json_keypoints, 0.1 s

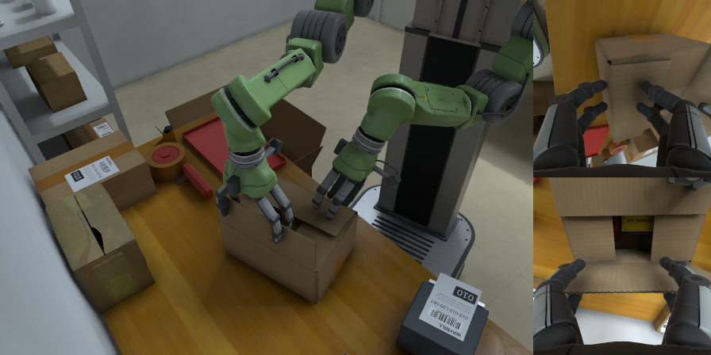R 674 -88 924, 1 0 -100, -5 100 0, 105, tips 18 -60 147, 18 61 147, -18 61 147, -18 -62 147. L 519 -9 874, 35 -24 -90, 93 4 35, 47, tips 18 33 147, 18 -30 146, -18 -30 147, -18 31 147. Base. Camera 1056 298 1536, -54 -49 -69, -62 78 -7
{"right": {"points": [672.5, -87.4, 1043.6, 676.8, -150.2, 923.7, 670.9, -25.0, 923.5], "thumb": [18.2, -60.1, 147.0], "index": [18.4, 61.2, 146.9], "middle": [-18.4, 61.4, 147.1], "ring": [-18.4, -61.6, 147.1]}, "left": {"points": [477.1, 20.3, 983.0, 550.9, -7.1, 886.4, 487.8, -10.0, 862.6], "thumb": [18.2, 33.3, 147.1], "index": [18.4, -30.2, 146.5], "middle": [-18.4, -30.3, 146.6], "ring": [-18.4, 30.7, 147.1]}, "base": [0.0, 0.0, 0.000]}

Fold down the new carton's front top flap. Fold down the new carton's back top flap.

{"right": {"points": [661.1, -101.0, 1063.3, 664.7, -163.0, 943.4, 658.8, -39.6, 943.1], "thumb": [18.2, -63.1, 146.7], "index": [18.4, 58.2, 146.7], "middle": [-18.4, 58.3, 146.8], "ring": [-18.4, -59.1, 146.8]}, "left": {"points": [477.5, 20.6, 978.8, 551.2, -7.2, 881.8, 486.3, -10.0, 858.0], "thumb": [18.4, 35.4, 147.4], "index": [18.4, -30.3, 146.4], "ring": [-18.4, 30.9, 146.3]}}
